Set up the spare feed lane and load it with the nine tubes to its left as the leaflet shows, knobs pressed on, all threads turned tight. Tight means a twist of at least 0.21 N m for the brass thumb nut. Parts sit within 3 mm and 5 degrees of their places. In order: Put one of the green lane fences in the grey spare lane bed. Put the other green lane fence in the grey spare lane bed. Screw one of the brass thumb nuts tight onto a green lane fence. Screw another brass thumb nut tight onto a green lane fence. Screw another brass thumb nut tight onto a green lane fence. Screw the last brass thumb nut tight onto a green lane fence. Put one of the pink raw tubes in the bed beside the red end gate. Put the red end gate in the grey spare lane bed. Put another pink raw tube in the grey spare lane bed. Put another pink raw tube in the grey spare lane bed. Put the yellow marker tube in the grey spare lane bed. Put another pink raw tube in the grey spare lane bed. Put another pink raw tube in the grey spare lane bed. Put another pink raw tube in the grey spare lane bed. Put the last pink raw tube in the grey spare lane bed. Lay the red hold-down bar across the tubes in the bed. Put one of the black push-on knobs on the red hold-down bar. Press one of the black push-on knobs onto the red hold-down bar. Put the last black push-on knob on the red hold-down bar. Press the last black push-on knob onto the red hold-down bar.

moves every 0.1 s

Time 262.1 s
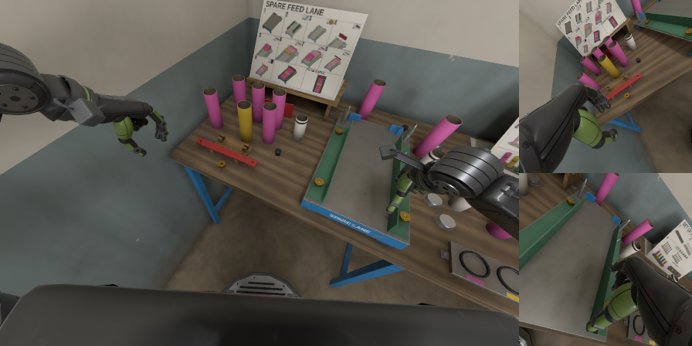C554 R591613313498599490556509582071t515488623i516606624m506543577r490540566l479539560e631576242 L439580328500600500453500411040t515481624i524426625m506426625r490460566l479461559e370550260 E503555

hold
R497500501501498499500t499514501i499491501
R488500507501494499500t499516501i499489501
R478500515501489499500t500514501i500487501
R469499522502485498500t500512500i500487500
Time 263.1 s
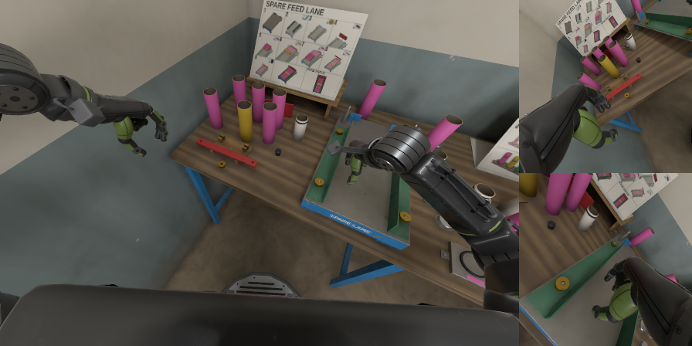C555 R565612331507600496516503599034t515513625i515580625m506544575r490540566l479539560e615592266 L439580328500600500453500411040t515481624i524426625m506426625r490460566l479461559e370550260 E503555

R458495526502482498500t500503500i500495500m500500499
R458495527503482498500t500501500i500499500
R457496527503481499500i500501500
R457497527502481499500
R458500526502482499500
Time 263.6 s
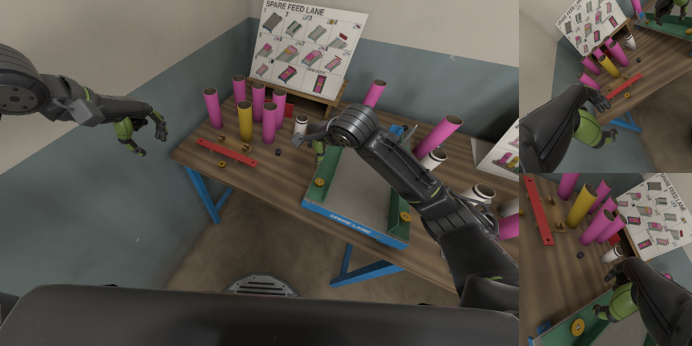C555 R539610348511599503477499597032t515514625i515579625m506544574r490540566l479539560e600594284 L439580328500600500453500411040t515481624i524426625m506426625r490460566l479461559e370550259 E503555

R458502526503482498500
R457505525503481498500e475496521
R456506522503481498500e474495519
R455507518503482498500e472497517
R453508515504482498500
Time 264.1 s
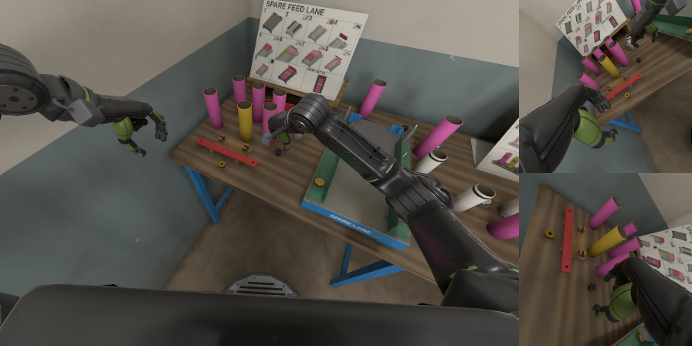C555 R514613360514598512445497584032t515514625i515579625m506544574r490540566l479539560e585591295 L439580328500600500454500411040t515481624i524426625m506426625r490460566l479461559e370550259 E503555

R451508511504482498500
R450506508503482498500
R449507505503482498500
R448508502504482498500
R450509500504482498500
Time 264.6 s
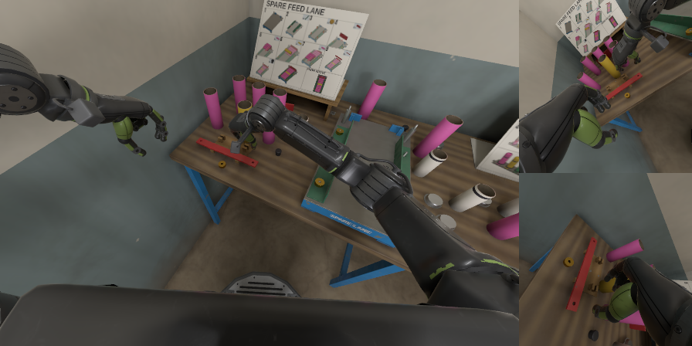C555 R489617364513597522422497562032t515514625i515579625m506544574r490540566l479539560e566589302 L439579328500600500454500411040t515481624i524426625m506426625r490460566l479461559e370550259 E503555

R453511499503482498500
R457514498503481498500
R463519497503481498500e476489505
R471525497503482498500e483486506
R481528498502485499500e487489504
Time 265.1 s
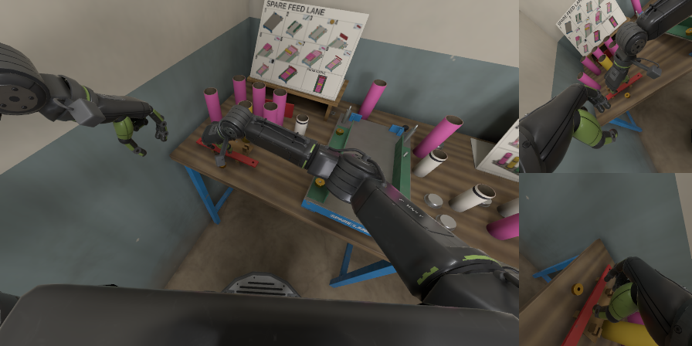C555 R465628364509594532404500528032t515514625i515579625m506544574r490540566l479539560e551584305 L439579328500600500453500411040t515481624i524426625m506426625r490460566l479461559e371550259 E503555

R492528498501490500500e492495502
R499522499501494500500e497498500
R502511499
R502502498
hold
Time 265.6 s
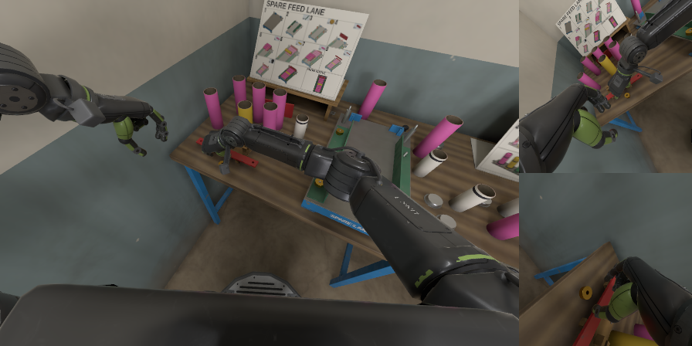C555 R464636364507594534402500521032t515514625i515579625m506544574r490540566l479539560e549583306 L439579328500600500453500411040t515481624i524426625m506426625r490460566l479461559e371550259 E503555

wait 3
R502499499
hold
hold
R501506499t500504500i500497500e497498501
R501515499t500505500i500495500e495498501
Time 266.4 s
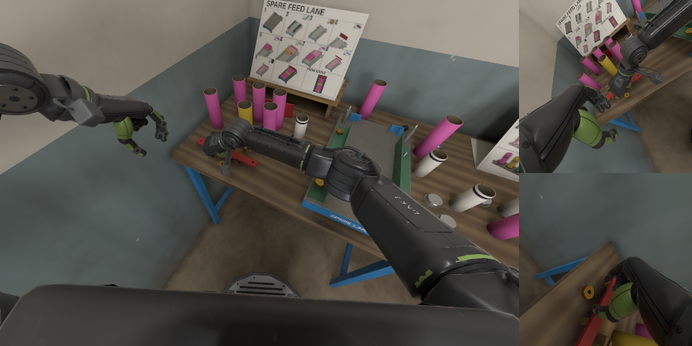C555 R464638364507594534402500521030t515516625i515578625m506544574r490540566l479539560e549582306 L439579328500600500454500411040t515481624i524426625m506426625r490460566l479461559e371550259 E503555

R501519499t500505500i500495500e494502498
R501519499t500505500i500495500
R501518499t500504500i500495500
R500515499t500505500i500495500
R500508499t500505500i500495500
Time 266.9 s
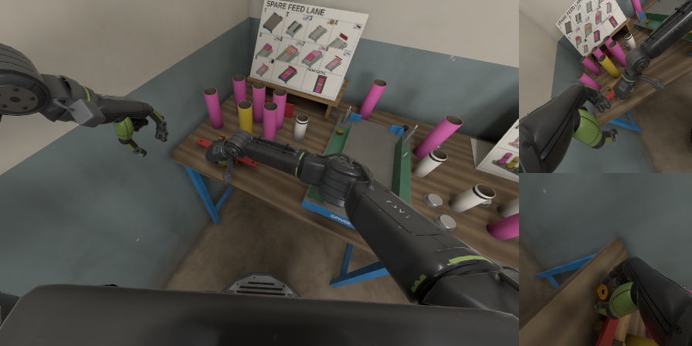C555 R464648364507594534402500521020t515523625i515571625m506544574r490540566l479539560e546585304 L439580328500600500453500411040t515481624i524426625m506426625r490460566l479461559e371550259 E503555

R501502498t500505500i500495500
Rt500505500i500495500
Rt500501500i500495500
Rt500504499i500497499
Rt501508498i501493498m500500498r500500498l500500498
Rt501512497i501491497m500500497r500500497l501500497
Rt501510497m500500497r500500497
